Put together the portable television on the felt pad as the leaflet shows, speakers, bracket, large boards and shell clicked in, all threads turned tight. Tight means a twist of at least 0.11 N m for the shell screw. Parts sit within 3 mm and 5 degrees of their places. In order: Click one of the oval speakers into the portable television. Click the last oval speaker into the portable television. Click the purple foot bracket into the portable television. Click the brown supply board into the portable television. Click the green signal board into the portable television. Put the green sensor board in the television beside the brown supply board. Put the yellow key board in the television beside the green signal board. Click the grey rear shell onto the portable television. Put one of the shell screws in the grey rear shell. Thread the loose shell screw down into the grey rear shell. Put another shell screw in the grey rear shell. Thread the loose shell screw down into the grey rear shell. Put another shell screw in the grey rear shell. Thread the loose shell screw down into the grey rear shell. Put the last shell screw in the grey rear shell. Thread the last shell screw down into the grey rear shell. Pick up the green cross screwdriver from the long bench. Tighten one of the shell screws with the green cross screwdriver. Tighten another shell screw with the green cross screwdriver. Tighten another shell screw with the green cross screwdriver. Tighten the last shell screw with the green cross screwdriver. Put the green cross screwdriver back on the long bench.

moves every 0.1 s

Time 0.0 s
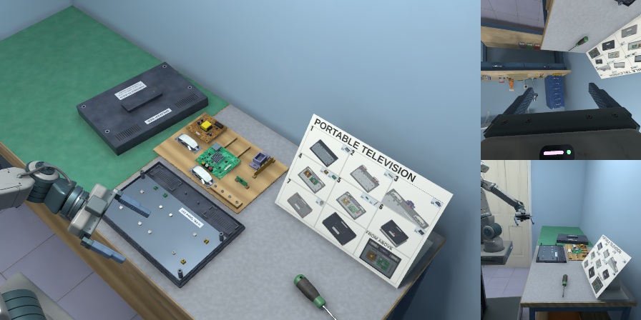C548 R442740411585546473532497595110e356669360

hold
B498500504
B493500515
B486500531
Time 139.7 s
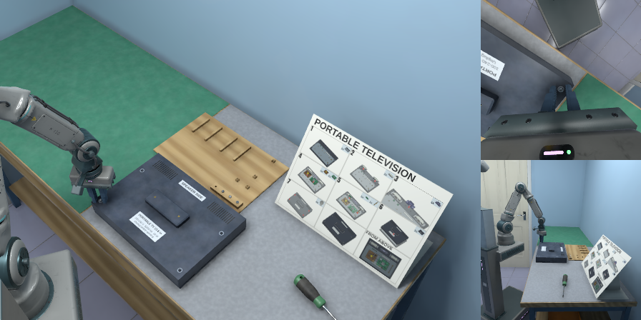C548 R395807486500600500400500506018e363676449

R500500500500500500500
hold
hold
R500498500
R500496501500499500500
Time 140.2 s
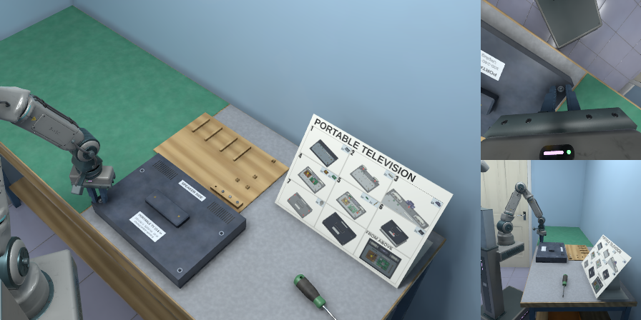C548 R395807486500600500400500506019e363675449

R500491501
R500487500
R508484502504496497500
R519484505508491493500
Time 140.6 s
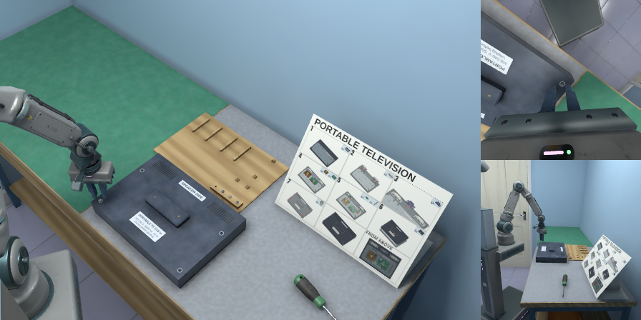C548 R397801487502600503400502502019e362673445

R534486508513484487500
R546489511517479481500
R548491512517479479500
R540493509512483482500
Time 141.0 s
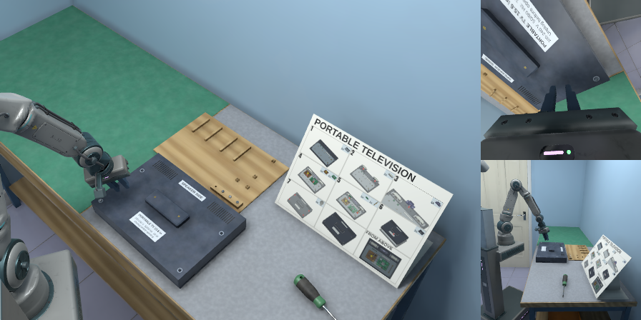C548 R415797491522593528407529479019e368670436

R531495507508487485500
R527495506507488486500
R527495506507489486500
R532494506506487484500
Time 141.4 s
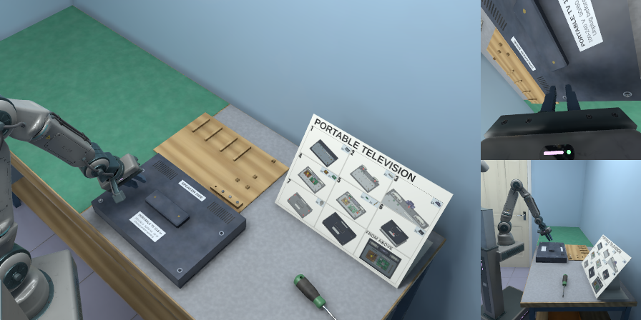C548 R426795494535584541419549467019e378670432

R546494509502482478500e524507506
R560495511497477474500e526511515
R566499511490476476500
R564504509483477481500
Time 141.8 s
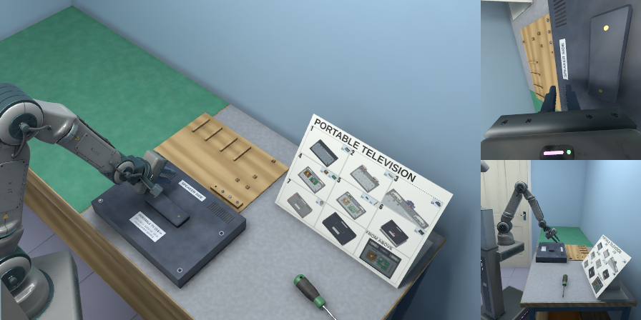C548 R450794498546574549453567442019e388674436

R558511507477477491500
R553516505472477501500
R547518501472480508500e559526489
R540517500475481511500e555532493
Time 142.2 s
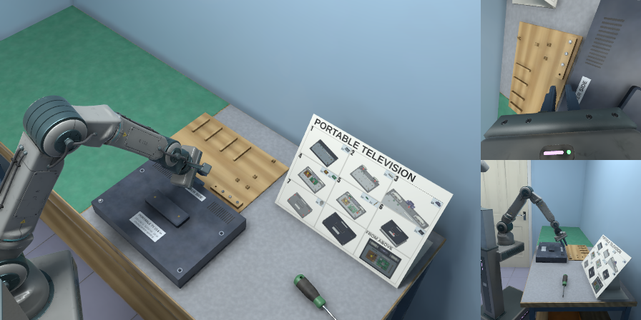C548 R469799500534588533474543413019e407683437

R533518502476481514500e553540501
R535518503476479517500e554551509
R534516501479480517500
R525512501485485514500
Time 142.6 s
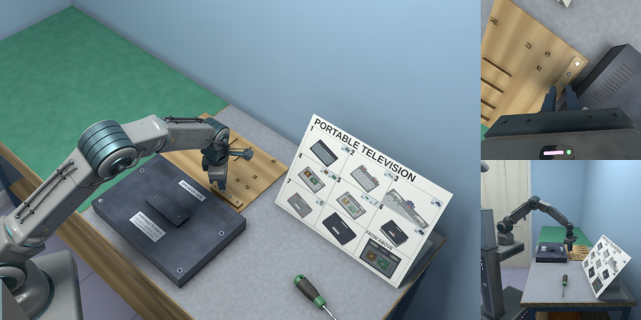C548 R485807501505600505498506400019e429702440

R514506500491491508500
R506502500496496503500
hold
hold
R500499500500500500500
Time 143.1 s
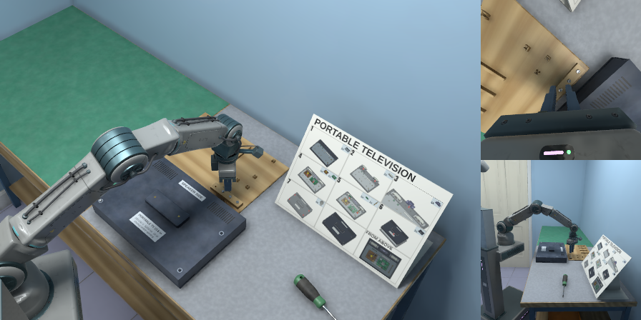C548 R487808501500600500504500400019e433710443

R500500500
hold
hold
hold
R496503500
